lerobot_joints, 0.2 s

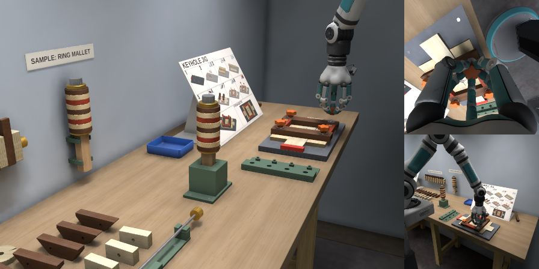R joints 44 32 119 -1 30 -142, 386 -311 937, -1 0 -100, -16 99 0, 21, tips 0 -18 146, 17 -5 146, 11 15 146, -11 15 146, -18 -6 146. Torso joints 777. Base. Camera 182 1109 1309, 42 -85 -32, -90 -44 -1
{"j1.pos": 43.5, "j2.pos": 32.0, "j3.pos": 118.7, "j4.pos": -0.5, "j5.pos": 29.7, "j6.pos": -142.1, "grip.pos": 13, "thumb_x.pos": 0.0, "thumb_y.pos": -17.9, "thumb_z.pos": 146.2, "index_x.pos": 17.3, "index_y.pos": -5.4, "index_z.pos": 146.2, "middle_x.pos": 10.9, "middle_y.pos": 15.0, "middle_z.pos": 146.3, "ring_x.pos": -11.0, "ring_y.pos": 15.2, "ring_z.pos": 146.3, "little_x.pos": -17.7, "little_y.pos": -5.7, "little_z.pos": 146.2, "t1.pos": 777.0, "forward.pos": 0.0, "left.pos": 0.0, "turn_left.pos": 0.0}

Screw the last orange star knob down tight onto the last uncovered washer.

{"j1.pos": 43.4, "j2.pos": 32.6, "j3.pos": 118.7, "j4.pos": -0.8, "j5.pos": 28.9, "j6.pos": -141.7, "grip.pos": 4, "thumb_x.pos": 0.0, "thumb_y.pos": 1.6, "thumb_z.pos": 133.9, "index_x.pos": -10.3, "index_y.pos": 3.2, "index_z.pos": 127.1, "middle_x.pos": -6.3, "middle_y.pos": -8.8, "middle_z.pos": 127.3, "ring_x.pos": 6.0, "ring_y.pos": -7.6, "ring_z.pos": 127.3, "little_x.pos": 10.3, "little_y.pos": 1.5, "little_z.pos": 127.2, "t1.pos": 777.0, "forward.pos": -0.2, "left.pos": 0.1, "turn_left.pos": 0.0}
